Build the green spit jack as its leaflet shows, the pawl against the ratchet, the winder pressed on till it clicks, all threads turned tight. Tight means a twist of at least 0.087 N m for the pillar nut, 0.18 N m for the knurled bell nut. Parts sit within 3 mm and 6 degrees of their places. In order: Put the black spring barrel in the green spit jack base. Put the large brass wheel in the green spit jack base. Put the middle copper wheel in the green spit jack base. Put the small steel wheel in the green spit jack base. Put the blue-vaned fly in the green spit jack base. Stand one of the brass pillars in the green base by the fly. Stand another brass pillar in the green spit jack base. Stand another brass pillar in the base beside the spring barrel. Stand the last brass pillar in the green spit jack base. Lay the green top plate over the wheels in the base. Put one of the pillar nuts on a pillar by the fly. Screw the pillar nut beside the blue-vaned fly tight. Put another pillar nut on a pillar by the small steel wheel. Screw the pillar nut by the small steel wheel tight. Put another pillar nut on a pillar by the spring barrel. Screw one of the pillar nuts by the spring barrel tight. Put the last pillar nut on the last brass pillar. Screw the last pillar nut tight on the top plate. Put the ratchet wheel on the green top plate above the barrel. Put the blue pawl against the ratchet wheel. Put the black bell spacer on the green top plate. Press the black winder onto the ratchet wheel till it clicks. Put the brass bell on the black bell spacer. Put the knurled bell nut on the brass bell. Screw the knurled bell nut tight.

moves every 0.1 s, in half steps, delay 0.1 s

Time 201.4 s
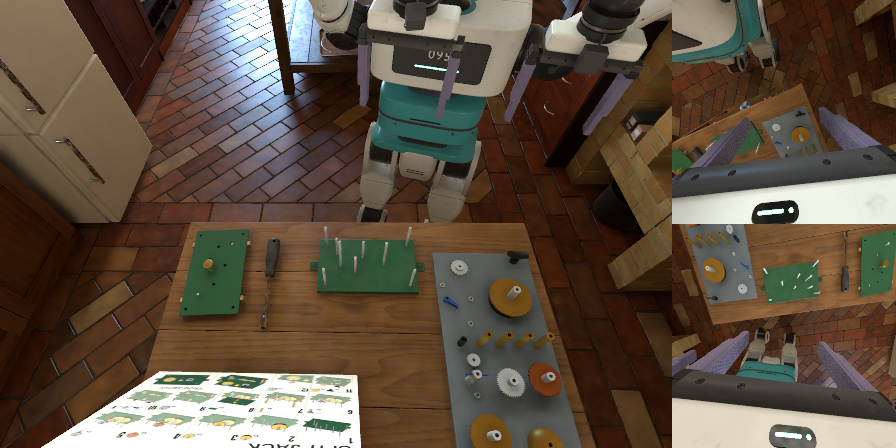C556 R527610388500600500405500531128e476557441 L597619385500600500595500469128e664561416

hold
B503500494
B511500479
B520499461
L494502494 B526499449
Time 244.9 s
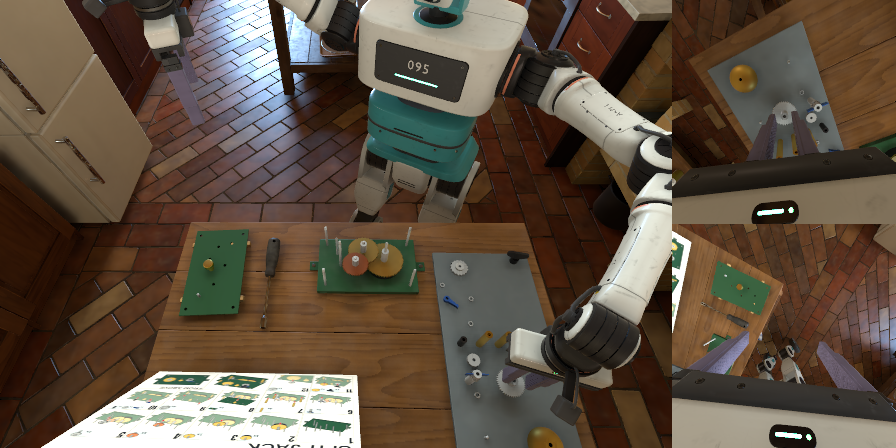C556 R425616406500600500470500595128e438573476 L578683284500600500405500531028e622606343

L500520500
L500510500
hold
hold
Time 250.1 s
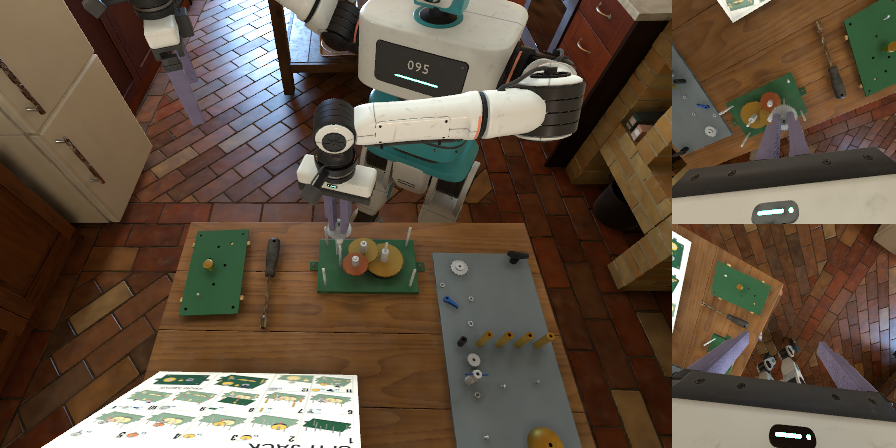C556 R425616406500600500470500595128e438573476 L497657354500600500405500531013e572586356

L500510500
L500506500
hold
hold
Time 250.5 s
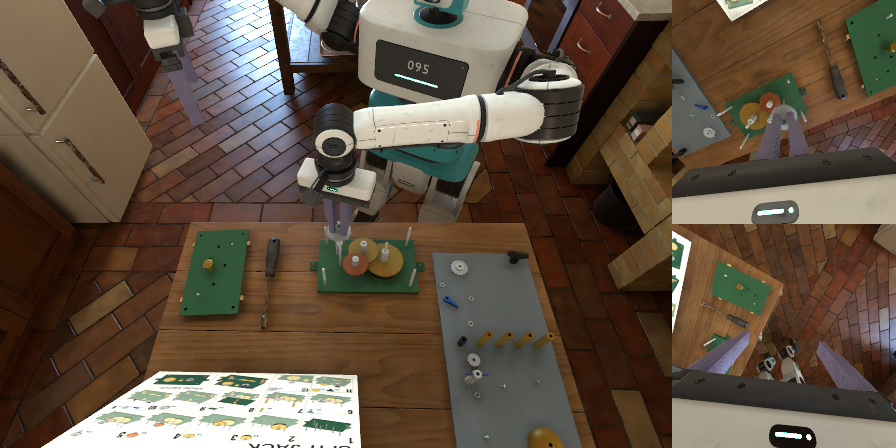C556 R425616406500600500470500595128e438573476 L497659353500600500405500531013e572586356

L500512500
L500528500
L500546500
L500560500
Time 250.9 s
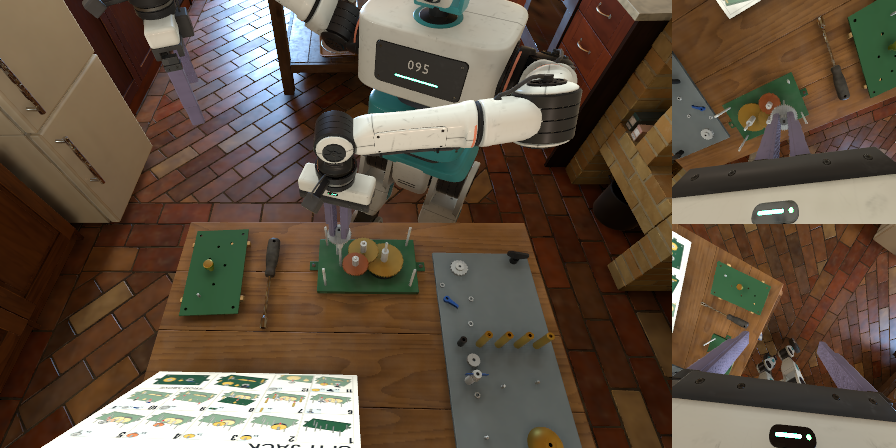C556 R425616406500600500470500595128e438573476 L497665353500600500405500531013e572589355

L500570500
L500570500
L500564500
L500556500
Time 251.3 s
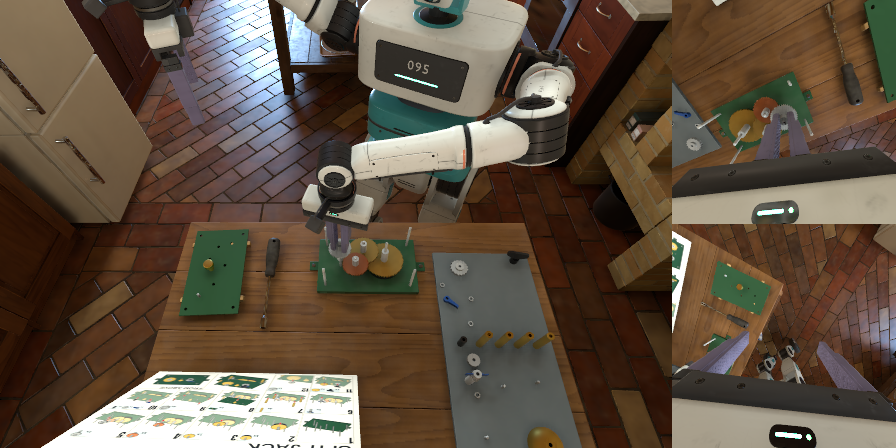C556 R425616406500600500470500595128e438573476 L497680353500600500405500531013e570596353

L500538500
L500520500499500501510
L500508500500500500509
hold
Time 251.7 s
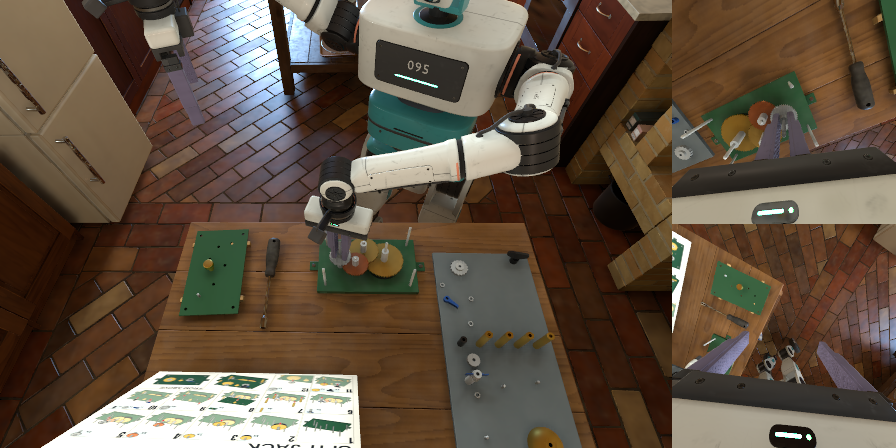C556 R425616406500600500470500595128e438573476 L497686353500600500405500531013e570599352

hold
hold
hold
L500498500
L500488500
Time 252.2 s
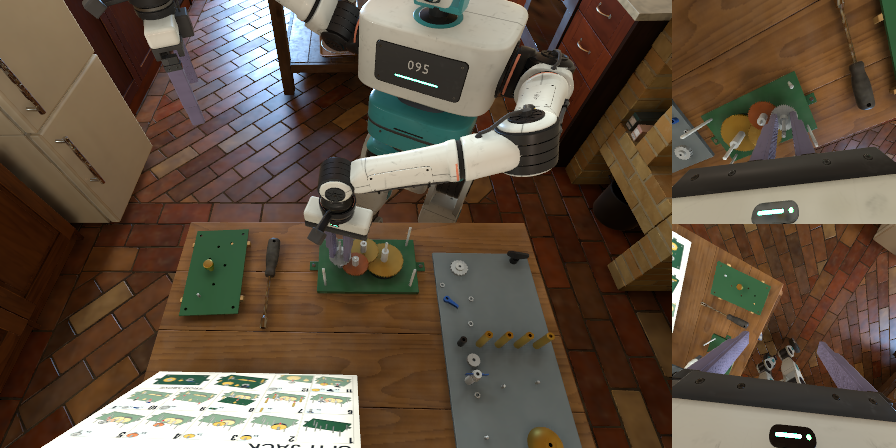C556 R425616406500600500470500595128e438573476 L497686354500600500405500531022e570599352

L500474500
L500452500
L500432500
L503412497
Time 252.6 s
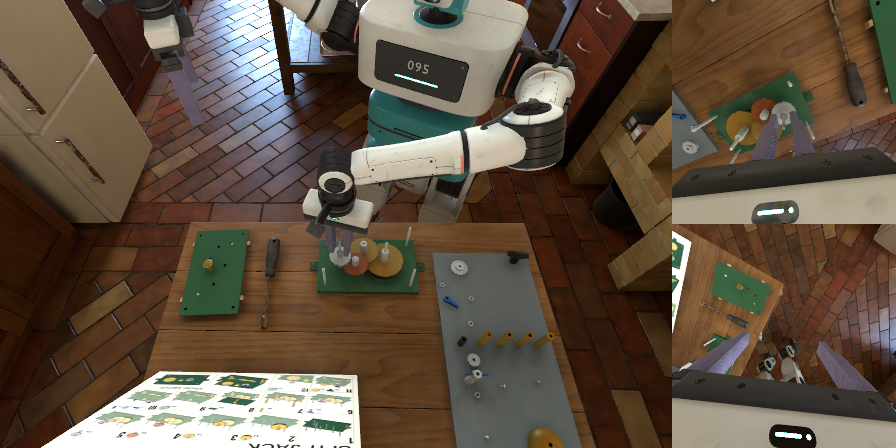C556 R425616406500600500470500595128e438573476 L497676353500600500405500531022e571594353

L507404493500504500500
L520412478500512500500e524458507
L536430462500520500506
L550462448500528500500
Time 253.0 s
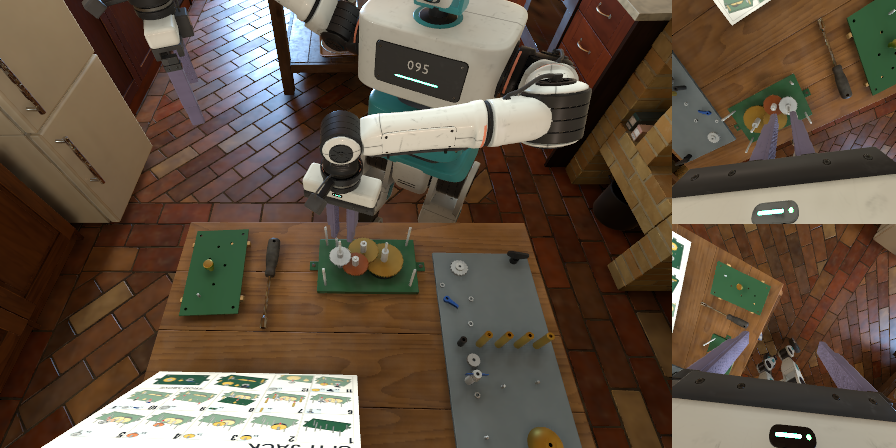C556 R425616406501600500470500596128e438573476 L502657349499600500408499539022e577586354

L559494440500534497500
L560514436500536497500
L559520437500536500500
L562522437500534500500
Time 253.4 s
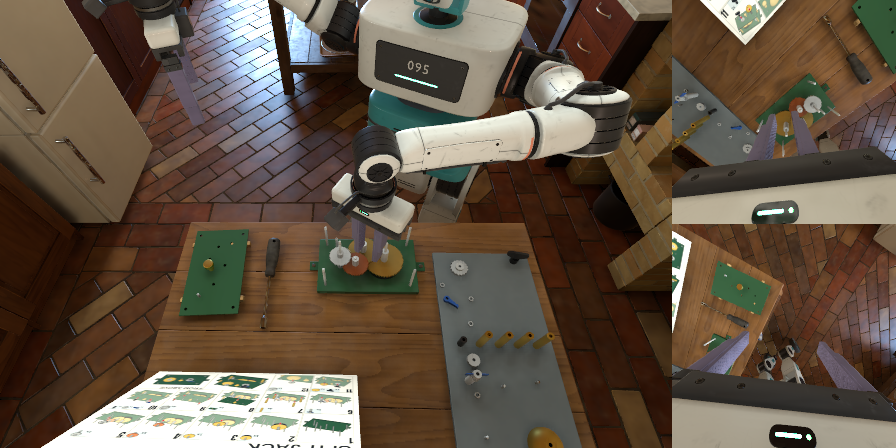C556 R425616406501600500470500595128e438573476 L515658335500600500422500562028e589589349

L562520437500534500500
L560520436500536500500
L560520436499536499500
L562520437499536499500
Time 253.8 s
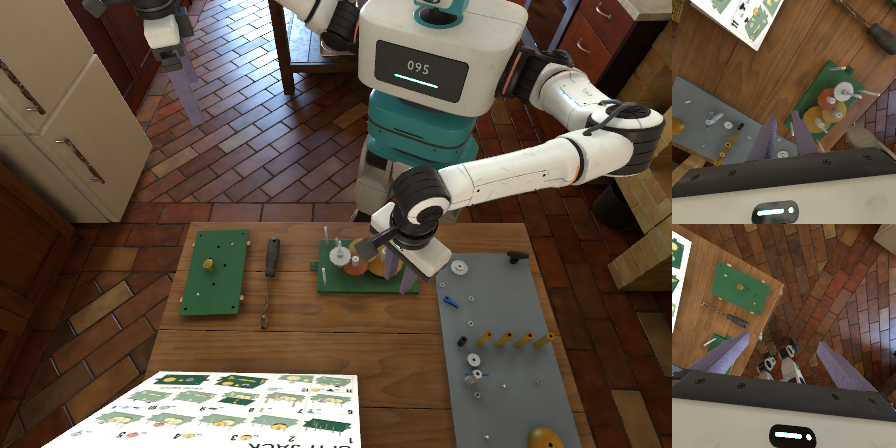C556 R425616406500600500470500595128e438573476 L528662321500600500441500581028e600594345

L562520437500536500500
L560520436500536500500
L560522436499536499500
L560520436499534499500e525512498
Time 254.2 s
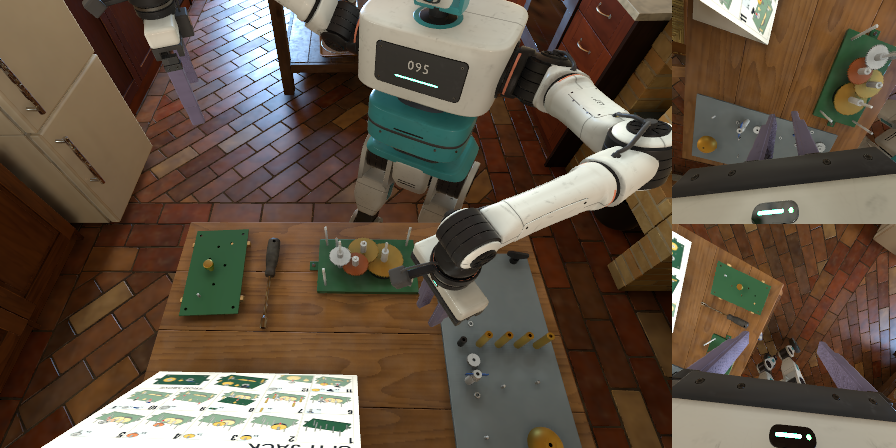C556 R425616406500600500470500595128e438573476 L542667307500600500466500594028e608599343

L562520437500534500500
L560520439500536500500
L557520439499534499500
L549516447499530499500
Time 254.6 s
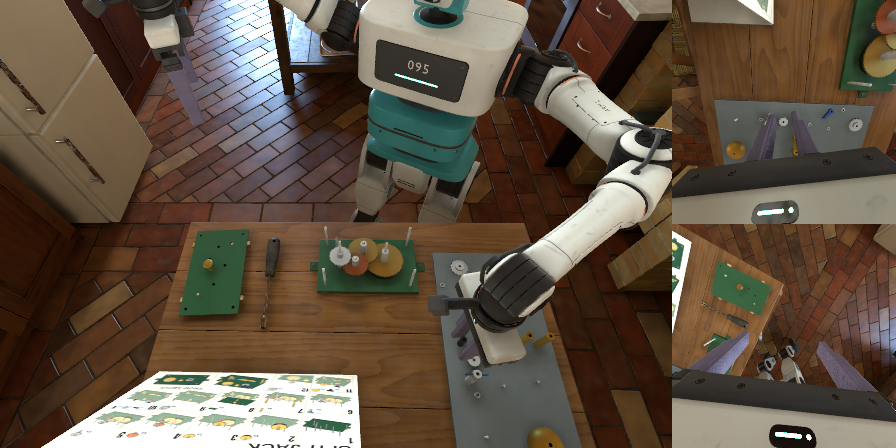C556 R425616406500600500470500595128e438573476 L555671293500600501491499600028e612602343

L540516458499524501500
L526524475499514501500
L511530489499506499500
L501524496
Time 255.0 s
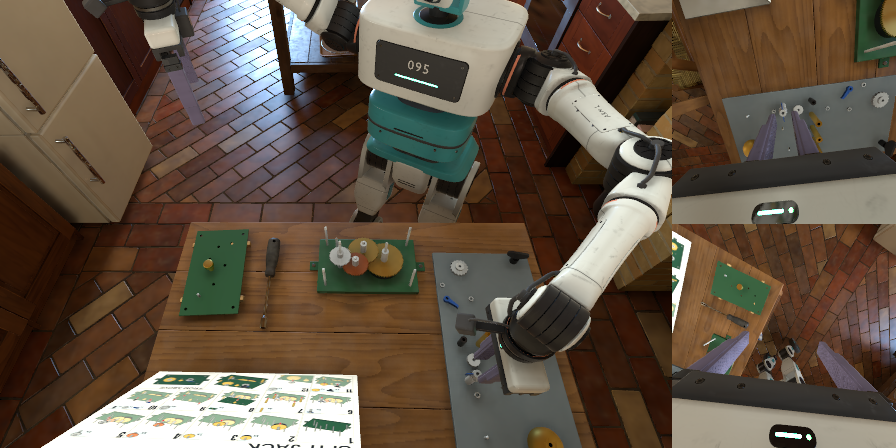C556 R425616406500600500470500595128e438573476 L562676287500600500504500600028e613606342

L499512499
L500504500
hold
hold
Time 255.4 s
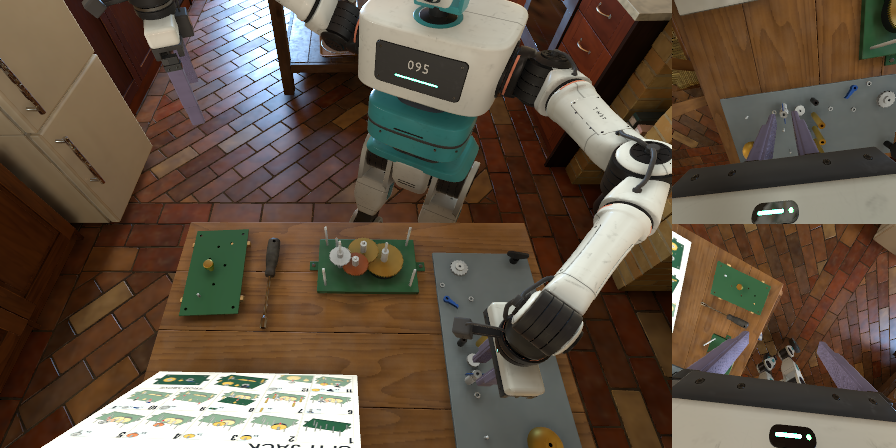C556 R425616406500600500470500595128e438573476 L562678287500600500504500600028e613607342

hold
L500500500
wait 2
L500508500500502500500
L500516500
L500528500
L500534500
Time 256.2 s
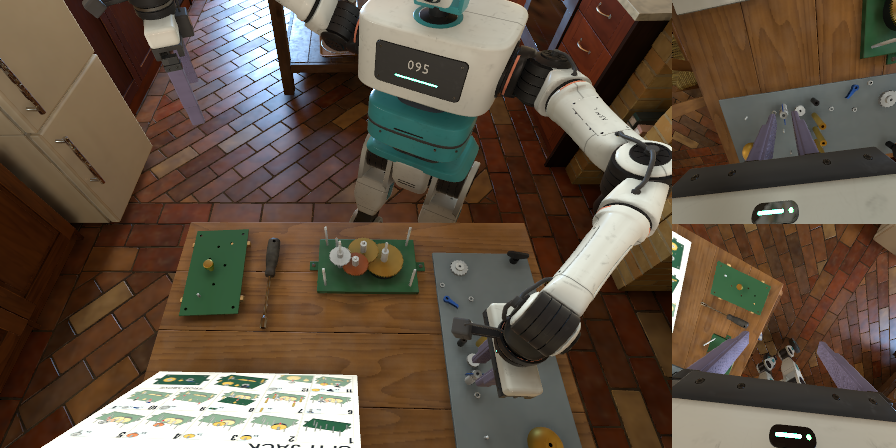C556 R425616406500600500470500595128e438573476 L562681287500600500505500600028e613608342

L500530500
L499520499
L500510500
hold
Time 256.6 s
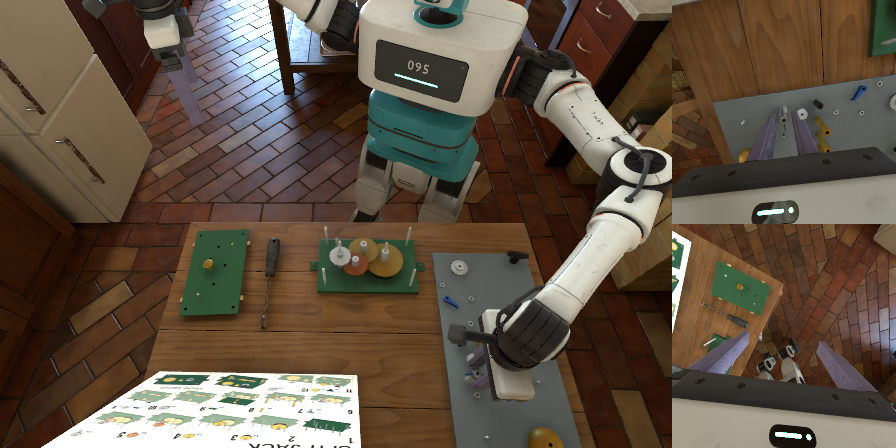C556 R425616406500600500470500595128e438573476 L562686287500600500504500600028e612610341

L500500500
L499500499500500500471
hold
hold
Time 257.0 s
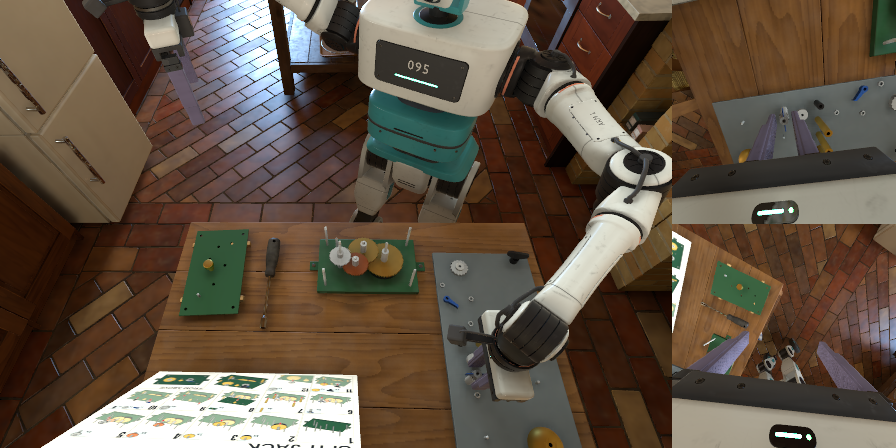C556 R425616406500600500470500595128e438573476 L562687287500600500504500600028e612610341

hold
hold
hold
L501498501
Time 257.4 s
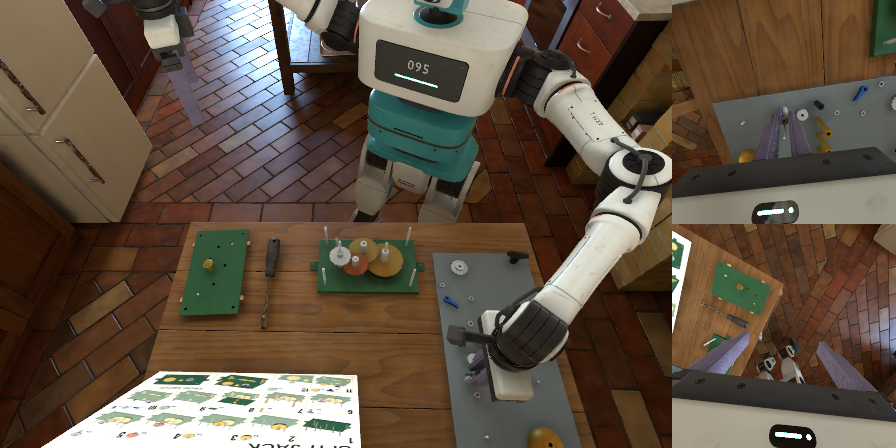C556 R425616406500600500470500595128e438573476 L561687287500600500505500600016e612610341

L501490501
L500480500
L499468501
L494462506
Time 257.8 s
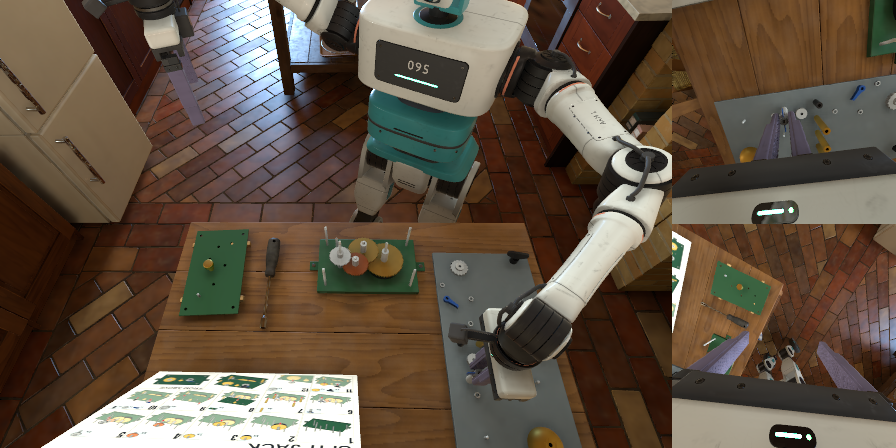C556 R425616406500600500470500595128e438573476 L562683287500600500505500600016e613609342

L486456517
L474452528
L461458543
L451466556e494472506
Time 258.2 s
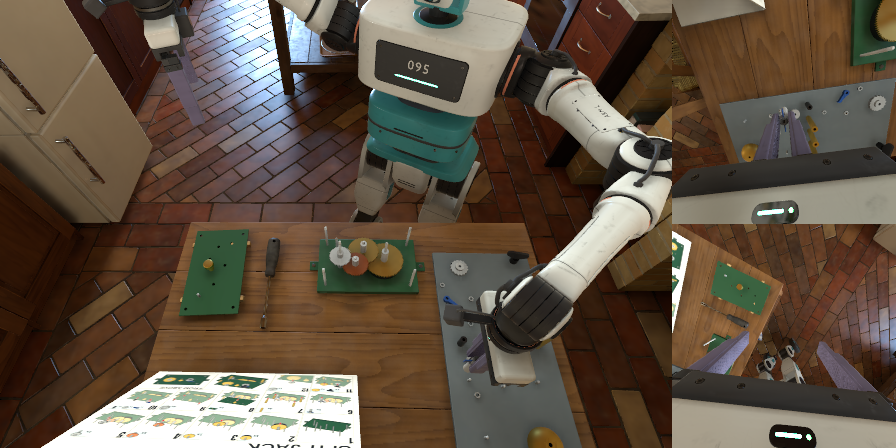C556 R425616406500600500470500595128e438573476 L557674291500600500504500600016e613605342

L444468566e489472505
L437466573e483476505
L434464575e474476505
L434464575e470474507
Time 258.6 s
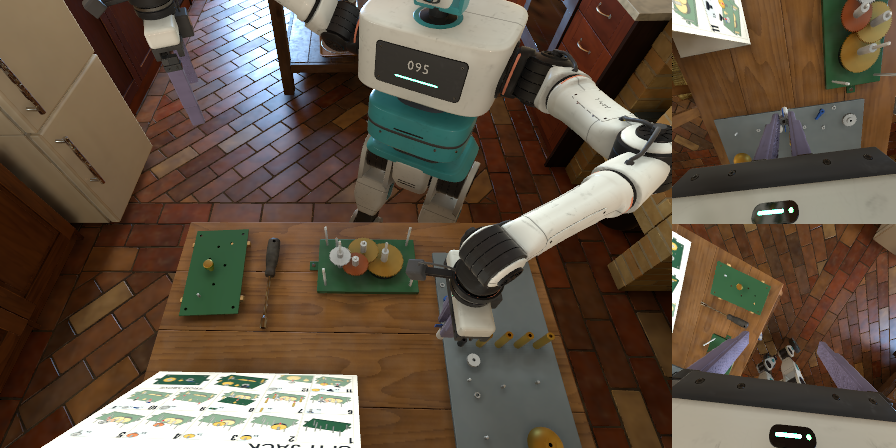C556 R425616406500600500470500596128e438573476 L542666308501600499504501600016e609598343

L434464575501498501500e465474507
L434464575
L434464575
L434464575
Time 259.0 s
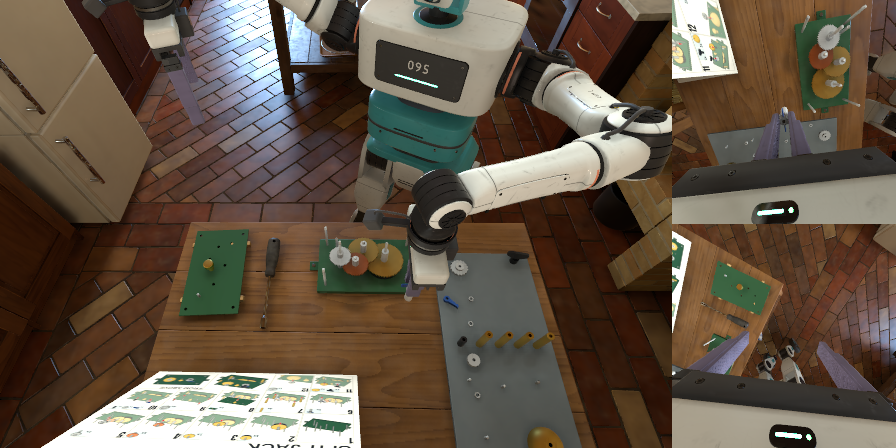C556 R425616406500600500470500595128e438573476 L528658325500600500504500600016e600592345

L434464575
L434464575
L434462575
L434464575
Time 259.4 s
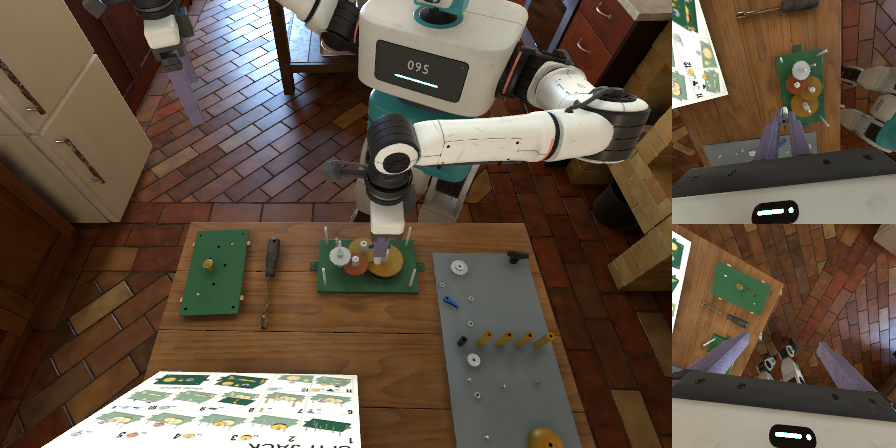C556 R425616406500600500470500595128e438573476 L513650342500600500504500600016e587587349

L434468573e437476533
L437476570e440478536
L445506564
L454540553501498501500
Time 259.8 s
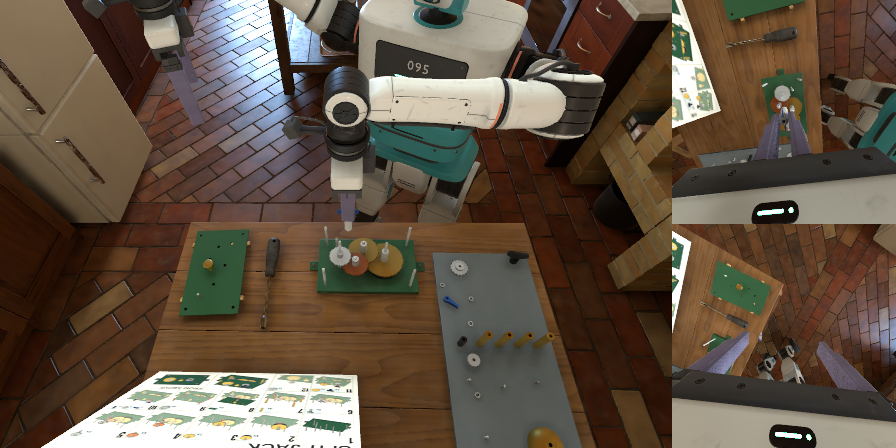C556 R425616406500600500470500595128e438573476 L499646358500600500503500600016e574584356

L471568531
L489580511
L497570503
L501550501
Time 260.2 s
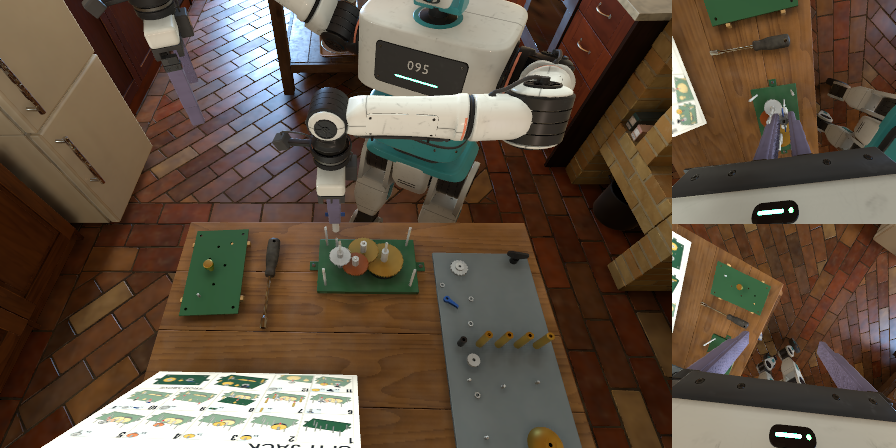C556 R425616406500600500470500595128e438573476 L495661362500600500503500600016e570590355

L500528500
L500514500
hold
hold
